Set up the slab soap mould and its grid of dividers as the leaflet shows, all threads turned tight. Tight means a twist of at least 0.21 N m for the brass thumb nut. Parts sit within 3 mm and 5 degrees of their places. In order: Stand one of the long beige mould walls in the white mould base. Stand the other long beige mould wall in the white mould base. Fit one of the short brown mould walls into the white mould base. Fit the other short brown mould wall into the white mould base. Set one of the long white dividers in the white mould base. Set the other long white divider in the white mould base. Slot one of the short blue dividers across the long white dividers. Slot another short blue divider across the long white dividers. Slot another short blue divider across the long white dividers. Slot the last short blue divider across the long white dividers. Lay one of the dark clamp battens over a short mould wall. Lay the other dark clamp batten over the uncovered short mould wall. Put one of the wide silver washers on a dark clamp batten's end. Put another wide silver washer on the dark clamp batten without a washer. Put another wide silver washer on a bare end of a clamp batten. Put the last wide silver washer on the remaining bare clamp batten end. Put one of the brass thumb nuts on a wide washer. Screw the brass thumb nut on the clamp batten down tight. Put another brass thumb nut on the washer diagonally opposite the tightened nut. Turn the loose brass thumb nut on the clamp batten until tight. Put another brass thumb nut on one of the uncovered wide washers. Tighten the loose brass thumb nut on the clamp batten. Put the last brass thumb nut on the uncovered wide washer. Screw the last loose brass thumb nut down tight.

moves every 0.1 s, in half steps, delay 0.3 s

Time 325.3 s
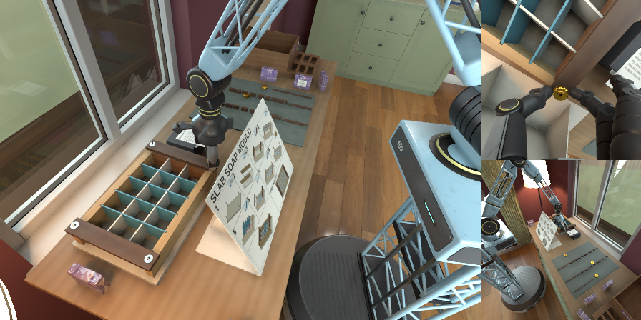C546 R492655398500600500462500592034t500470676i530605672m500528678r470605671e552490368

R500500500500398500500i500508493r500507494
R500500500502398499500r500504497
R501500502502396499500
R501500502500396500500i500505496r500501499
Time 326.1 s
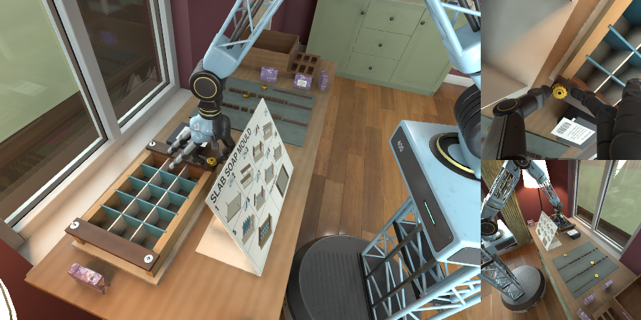C546 R492655398500600500406500466036t500469676i530621660m500529678r470624657e558490390

hold
hold
R501500502500504500500t500503500m500497500
R501500502500514500500t500505500m500496500
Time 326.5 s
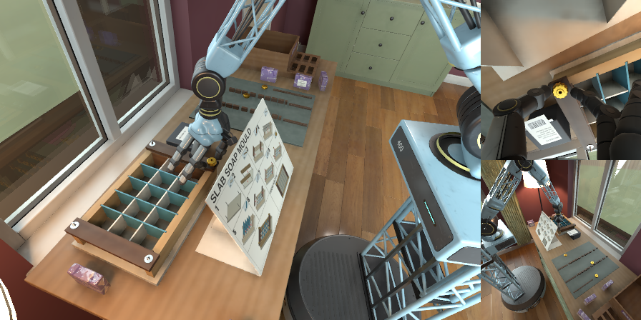C546 R492655398500600500425500434036t500469676i530625657m500528678r470625657e559490394

R502500499500550500500m500496500
R502500499500584500500t500505500m500496500
R501500497500588500500t500504500m500496500
R499500498500576500500t500501500m500499500
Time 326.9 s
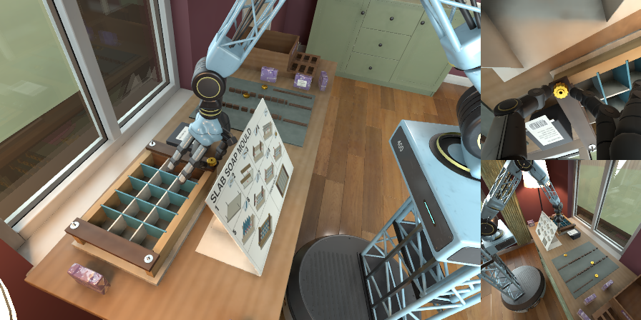C546 R492655398500600500419500441030t500472676i530625657m500526678r470625657e558490392

R499500498500568500500t500510497i500498502m500485495r500497503
R501500497500566500500t500521492i500494505m500470487r500493506
R501500497498566501500t500529487i500492506m500461479r500493506
R501498497498564501500t500528487i500493506m500462480r500492506
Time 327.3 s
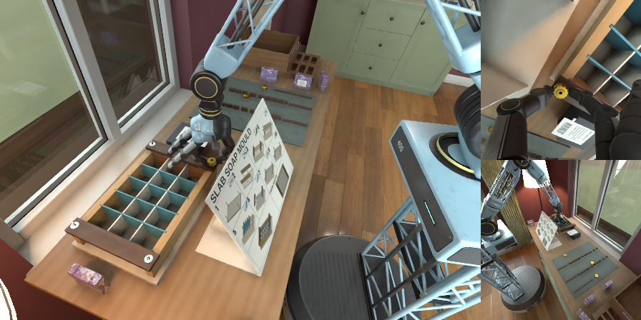C546 R492655398500600500400500497027t500474676i530625657m500524678r470625657e556490383

R498498497500564500500t500529487i500492506m500461480r500492506
R497498495500566500500i500492506r500492506
R497498495500566500500i500492506r500492505
R498498497500564500500i500492505r500492505
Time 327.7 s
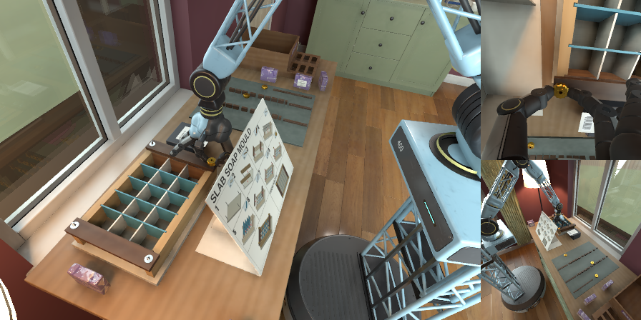C546 R493655398500600500410500543022t500476675i530617663m500521677r470616664e554490377

R495498496500564500500r500492505
R495498496498566501500i500497501r500492505
R495498496498566501500t500528488i500496502r500492504
R495498496500566500500i500495503r500495502
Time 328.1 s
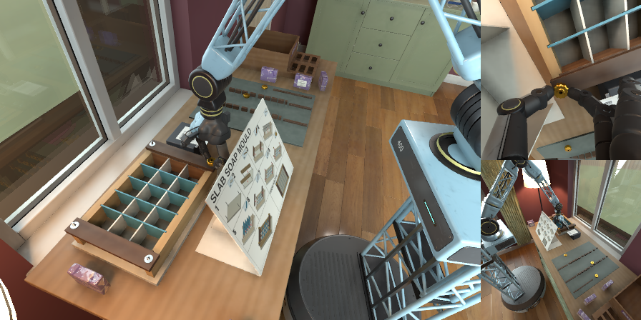C546 R493655398500600500440500580022t500476675i530607671m500521677r470606670e552490369

R495498496500564500500i500494503r500497501
R493498497500564500500r500497501
R494498499498566501500
R494498499498566501500i500497501
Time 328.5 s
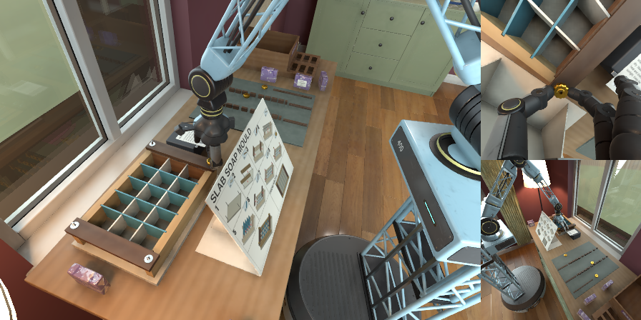C546 R493655398500600500485500599022t500476675i530601674m500522677r470598675e551491363

R494498499500564500500
R494498499500564500500
R496498501501566502500
R496498501501562502500
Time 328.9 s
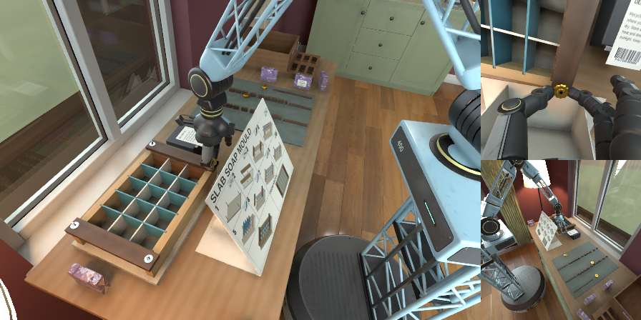C546 R493655397500600500532500595022t500476675i530597675m500522677r470595676e549493356

R496498501500538500500
R497498502498514501500
R497498502
hold
